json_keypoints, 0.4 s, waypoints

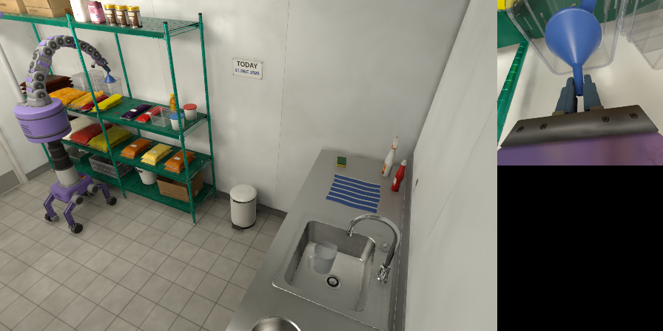R 719 -46 527, 49 -1 -87, 2 100 0, 16. Base. Camera -1306 -2513 1425, 74 35 -57, 43 -90 0
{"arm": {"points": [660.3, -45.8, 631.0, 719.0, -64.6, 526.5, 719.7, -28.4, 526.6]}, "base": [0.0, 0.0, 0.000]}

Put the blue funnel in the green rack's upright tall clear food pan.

{"arm": {"points": [658.0, -44.9, 528.7, 717.1, -60.7, 424.4, 717.7, -30.7, 424.5]}, "base": [0.1, -0.1, 0.000]}
